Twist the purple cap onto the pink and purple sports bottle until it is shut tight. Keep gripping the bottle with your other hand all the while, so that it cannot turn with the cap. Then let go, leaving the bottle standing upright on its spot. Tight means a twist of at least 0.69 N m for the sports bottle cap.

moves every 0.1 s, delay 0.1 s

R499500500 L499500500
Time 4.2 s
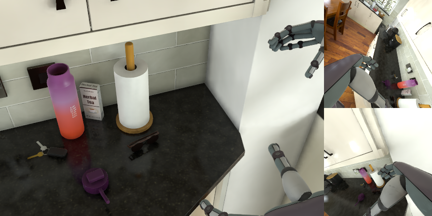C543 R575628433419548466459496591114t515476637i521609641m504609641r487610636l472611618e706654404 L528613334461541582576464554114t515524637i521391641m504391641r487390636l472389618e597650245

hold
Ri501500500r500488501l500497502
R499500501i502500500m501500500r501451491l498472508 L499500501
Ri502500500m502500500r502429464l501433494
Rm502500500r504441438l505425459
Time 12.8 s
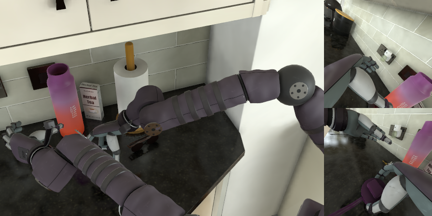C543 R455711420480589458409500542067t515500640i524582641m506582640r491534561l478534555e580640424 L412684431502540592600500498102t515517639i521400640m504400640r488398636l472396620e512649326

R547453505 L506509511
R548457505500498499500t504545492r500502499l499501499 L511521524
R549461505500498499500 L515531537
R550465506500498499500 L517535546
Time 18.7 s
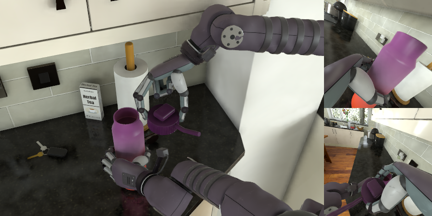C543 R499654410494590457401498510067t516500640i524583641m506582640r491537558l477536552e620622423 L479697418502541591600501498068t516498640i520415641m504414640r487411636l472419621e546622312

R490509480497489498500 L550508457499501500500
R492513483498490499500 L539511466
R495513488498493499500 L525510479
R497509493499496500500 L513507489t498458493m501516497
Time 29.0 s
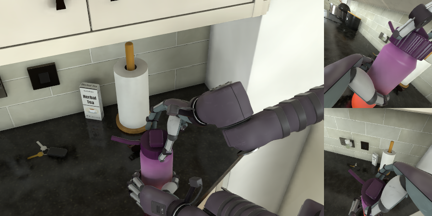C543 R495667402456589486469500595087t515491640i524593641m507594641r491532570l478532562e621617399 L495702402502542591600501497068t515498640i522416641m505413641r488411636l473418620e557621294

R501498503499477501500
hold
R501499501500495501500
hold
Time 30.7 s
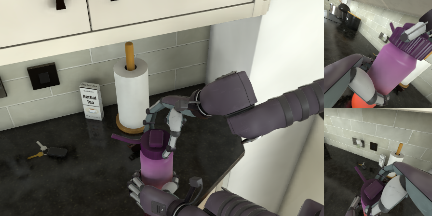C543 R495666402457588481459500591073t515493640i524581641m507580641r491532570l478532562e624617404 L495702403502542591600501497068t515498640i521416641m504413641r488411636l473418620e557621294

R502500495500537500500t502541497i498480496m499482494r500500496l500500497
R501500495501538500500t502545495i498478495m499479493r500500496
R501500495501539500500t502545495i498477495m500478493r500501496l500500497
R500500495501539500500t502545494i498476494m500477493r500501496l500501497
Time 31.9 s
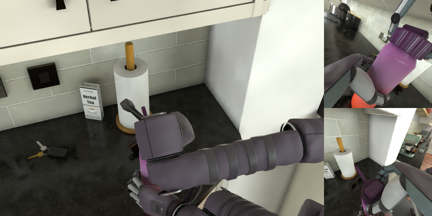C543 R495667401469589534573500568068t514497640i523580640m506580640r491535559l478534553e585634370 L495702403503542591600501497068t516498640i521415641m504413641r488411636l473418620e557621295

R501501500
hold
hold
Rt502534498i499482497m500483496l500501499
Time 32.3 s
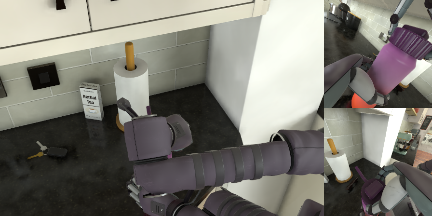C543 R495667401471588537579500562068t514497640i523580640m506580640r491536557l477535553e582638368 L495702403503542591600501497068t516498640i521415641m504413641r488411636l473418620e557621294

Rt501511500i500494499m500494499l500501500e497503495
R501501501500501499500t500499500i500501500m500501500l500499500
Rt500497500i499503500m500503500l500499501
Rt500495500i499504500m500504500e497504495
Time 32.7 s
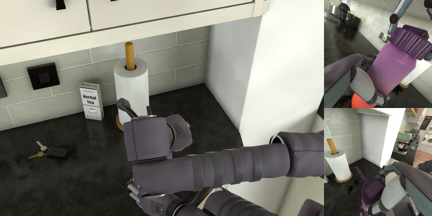C543 R495667401472588537579499561071t515496640i524582641m506582641r491536557l477535552e581638367 L495702403503542591600501497068t516498640i521416641m504413641r488411636l473418620e557621294

R501500502500499500500t500491499i500512500m500513500r500498505l501498504
R502497501500492500500t500495500m500513500r500498506l501498506
R503495502499485500500t500499500i501506500m500507500r500498506l501498507
R504494502499479501500r500499507l500499505
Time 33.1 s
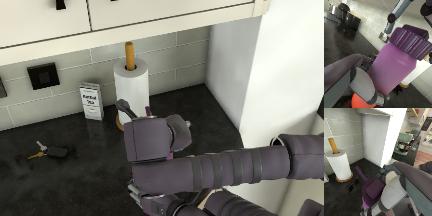C543 R495667401471589536577499564091t514488640i524594641m507595641r491534562l478532558e581638366 L495702402502542591600501497068t516498640i521416641m504414641r488411636l473418620e557621294

R504494502500476501500t501502500m500498500r500498506l500499504
R503494502500475500500r500499505
R503494503500474500500r500499502l500500501
R503493503500474500500
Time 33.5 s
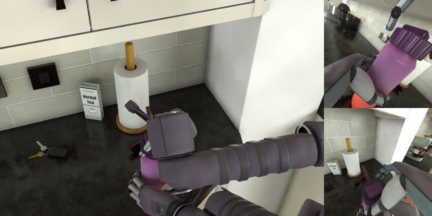C543 R495665401462589527558499582088t515490640i524593641m507594641r491532569l478531562e593630368 L495702402502542591600501497068t515498640i521416641m504413641r488411636l473418620e557621295

R503493503500475501500
R503493503500475501500
R503494503500475500500 Lt498458493l499502501
R503494503500475500500
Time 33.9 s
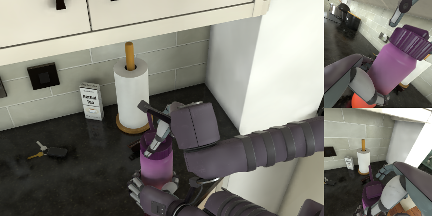C543 R495663402456589515532500595088t515490640i524593641m507593641r491532570l478532562e604623373 L495702402502542591600501497068t515498640i521416641m504413641r488411636l473418620e557621295

R502494503500475500500
R502494503500475500500
R502493503500475501500
R502493503500475501500
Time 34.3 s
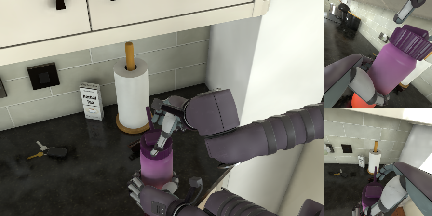C543 R495662402454589502504500600088t515490640i524593641m507593641r491532570l478532562e613619382 L495702402502542591600501497068t515498640i521416641m504413641r488411636l472418621e557621294

R501494503500474501500
R501496503500474500500
R501498503500475500500 Ll501502500
R501500502500475500500
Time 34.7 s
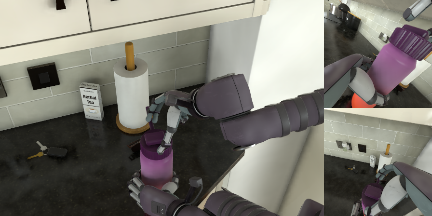C543 R495660402455589489475500597088t515490640i524593641m507593641r491532570l478532562e621617392 L495702402502542591600501497068t515498640i521416641m504413641r488411636l472418621e557621294

R501503503499475500500
R500507502499475501500
R500511503500477501500
R500515503500478501500
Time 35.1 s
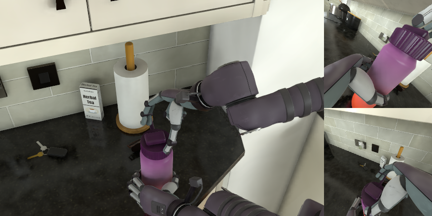C543 R495662402460589477449500586088t515490640i524593641m507593641r491532570l478532562e625616400 L495702402502542591600501497068t515498640i521416641m504413641r488411636l472418621e557621294

R500516502500480500500
R501512502500486500500
R501506501
hold
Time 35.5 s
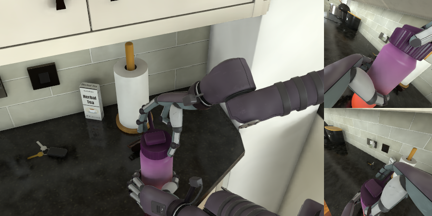C543 R495666402466589469433500574088t515490640i524593641m507593641r491532570l478532562e627617405 L495702403502542591600501497068t515498640i521416641m504413641r488411636l472418621e557621294

hold
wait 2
Rt500504500i500495500m500495500
hold
Rt500504500i500495500m500495500
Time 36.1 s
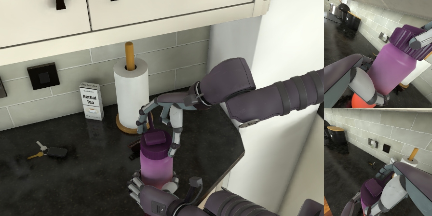C543 R495667402466589469432500573086t515491640i524592641m506592641r491532570l478532562e627617405 L495702403502542591600501497068t515498640i521416641m504413641r488411636l472418621e557621294

R501500499500501500500t500503500i500495500m500495500
R501500499500502500500t500504500i500495500m500495500
R502500499500505500500t500499500i500495500m500495500
R502499499500511500500i500495500m500495500
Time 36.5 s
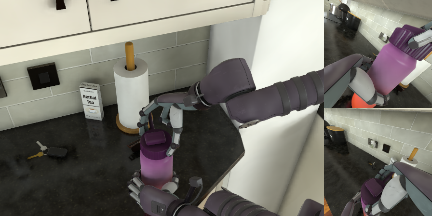C543 R495667402466589469433500574075t515495640i524585641m506585641r491532570l478532562e627617405 L495702403502542591600501497068t515498640i521416641m504413641r488411636l472418621e557621295

R502499499500519500500i500495500m500495500
R503500497500526500500i500495500m500495500
R503500496500531500500t500507500i499496499m500497499
R503499496500532501500t501525500i498489498m500490497r500501497l500501498
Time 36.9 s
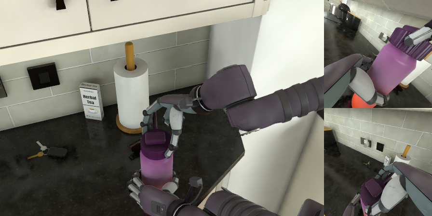C543 R495667402461589475447500585072t515493640i524580641m506580641r491532570l478532562e626616402 L495702403502542591600501497068t515498640i521416641m504413641r488411636l472418621e557621294

R502499496500530501500t502541497i498482496m499482494r500500496l500500497
R502499497501526500500t502545495i498478495m499479493r500500496l500500497
R501499497501522500500t503546494i498475494m500477493r500501496l500500497
R501499498501520500500l500501497
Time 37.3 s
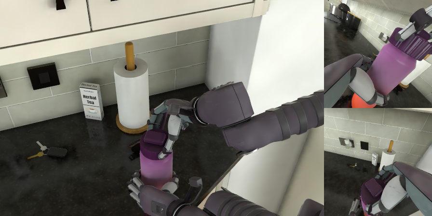C543 R496667402455588489477500597067t515497640i524580640m506579640r491532566l478532560e621617393 L495702403502542591600501497068t515498640i521416641m504413641r488411636l472418621e557621295

R501500498500519500500r500501497l500501497
R501500498500518500500r500501497l500501497
R501500498501518500500
R501500498501518500500r500501497l500501497
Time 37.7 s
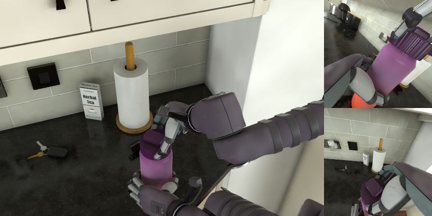C543 R496667402454589499499500600067t515497640i524579640m506579640r491534562l478533556e616618386 L495702402502542591600501497068t515498640i521416641m504413641r488411636l472418621e557621295

R500500498501517500500
R500500499501513500500r500501497
Rt507545494m499476493r500502498l499501499
hold
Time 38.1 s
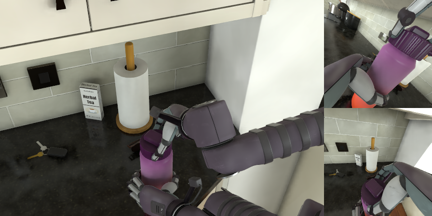C543 R496667401454588507516501599067t510498640i525579641m507580640r491535559l478534553e611620380 L495702403503542591600501496067t514497640i521416641m504414641r488411636l472418621e557621294

R501501502t510545494l499502499
hold
Rt511545494
R501501501502504500500 Lt501459493i499526495l500502500
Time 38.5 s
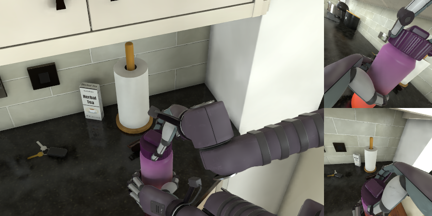C543 R496667401454588508518501598067t510498640i525579641m507580641r491537557l477536552e611620380 L496702403504542591600500495067t514497640i521416641m504414641r488411636l472418621e557621294

R500501501501507500500t512545494
R500501501501508500500
hold
hold
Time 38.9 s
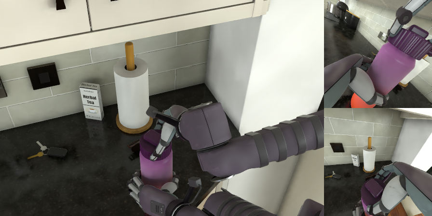C543 R496667401454588510523501597067t511498640i525579641m507580641r491537557l477536552e610620378 L496702403504542591600500495066t514497640i521417641m505414641r488411636l472417621e557621294

R501501502t513545493m498476492
hold
hold
R501499500500500500500 Lt503460493
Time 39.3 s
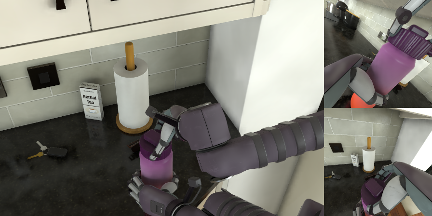C543 R496667401454588510523501597067t512498640i525580641m506580641r491537557l477536552e609621378 L496702403505542591600500495066t513497640i521417641m505414641r488411636l472417621e557621294

hold
Rt514545493i496475494
hold
R502499500500500500500
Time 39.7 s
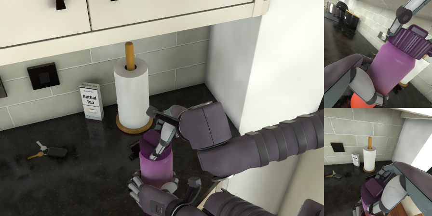C543 R496667401454589509521501598067t513498640i524580641m506580641r491537557l477536552e610620379 L496702403505542591600501495066t514497640i521417641m505414641r488411636l472417621e557621294

hold
Lt504460493r500508500
hold
R501499500500503500500t509532497i498482496m500483495
R501500502501505500500t503509500i499495499m500495499
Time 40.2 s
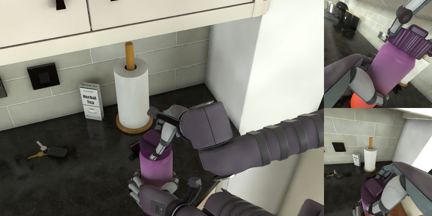C543 R496667401455589508519501598067t514498640i524580641m506580641r491537557l477536552e610620379 L496702403505542591600501495066t514497640i521417641m505414641r488411636l472417621e557621294

R500501503501507500500t500499500i500501500m500501500
R501501503501507500500t501496500i500503500m499503500
Rt502495500i500505500m499505500r500500501
Rt504486499i499518500m499519500r500498505l501498505
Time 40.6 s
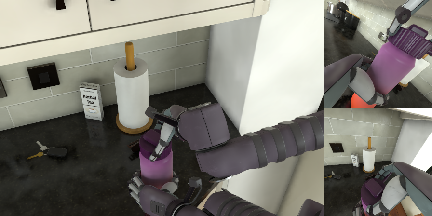C543 R495667401455589511524500597072t512495640i524582641m506582641r491537557l477536552e609621378 L496702403504542591600501495066t515497640i521417641m505414641r488411636l472417621e557621295

Rt503478495i499525500m500534498r500498506l501496507 Lt504459492
Rt502485497i500521499m500533496r500498506l501497507
R503497500t500494498i500510499m500524495r500498506l500498505
R507489501500498500500r500498506l500499504
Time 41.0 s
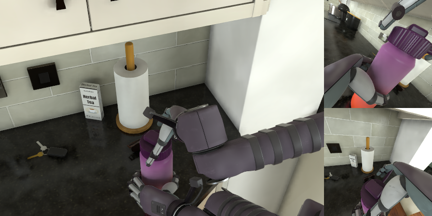C543 R496667402456589512526500597114t516474637i524607641m506613640r491535563l478532558e608621377 L495702403502542591600502497066t516497640i521417641m505415641r488412636l472418621e557621295

R515478503500496500500m500504499
R528466507500493501500m500498501r500499503
R539460510500490501500m500494502 L498497503
R544462512500489500500t500500501m500490503 L486491513
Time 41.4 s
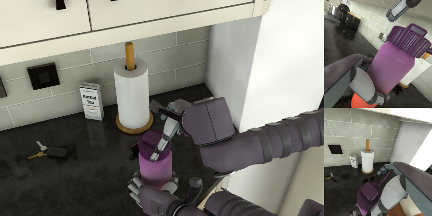C543 R499662402455589511522500597114t515475637i524609640m506623637r491532569l478531562e612619380 L495702402502542591600502497066t517497640i521417641m505415641r488412636l472418621e557621295

R543469512500490500500m499490502 L471486524
R535478509500492500500m500492501 L457485534
R528484507500494500500m500496501 L450489539t500460492l501502500
R521487505500495500500 L447493541
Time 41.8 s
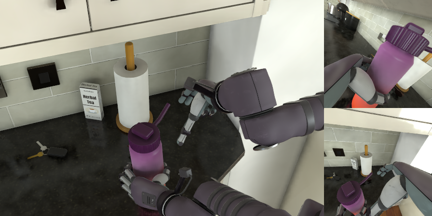C543 R512651405453588505511500599114t515475637i524609640m506611640r491532570l478531562e628616393 L488699409503542591600501497066t518496640i521417641m504415641r487412636l472418621e553621300

R517489504500496499500 L446496542
R515490503500496499500 L447498543
R513491503 L448498545t499460492r501508499
R510493502500498500500 L448498546
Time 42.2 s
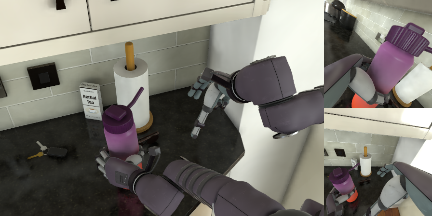C543 R518647406454589503506500600114t515475637i524609640m506610641r491532570l478531562e633616400 L471697423503542591600501496066t518496640i521417641m504415641r487412636l473419621e543624315

R508494501 L449498547
L450499547
L451498548t498460492
L452498550
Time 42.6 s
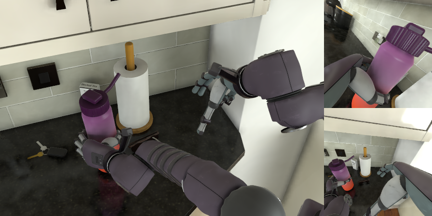C543 R521645407454589502504500600114t515475637i524609640m506610641r491532570l478531562e635616403 L454697438503542591600500496066t517497640i521417641m504415641r488412636l473419621e533631329

L452498550
L454499551
L454500552
L455502552
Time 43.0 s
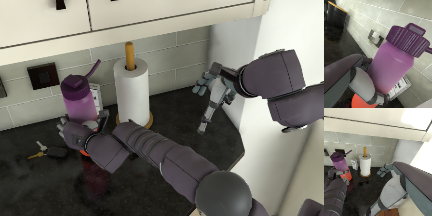C543 R521645407454589502504500600114t515475637i524609640m506610641r491532570l478531562e636616403 L438698455503542591600500496066t517497640i521417641m504415641r488412636l473418621e525642345

L458506550
L467509540t498460492
L478510528
L488507515
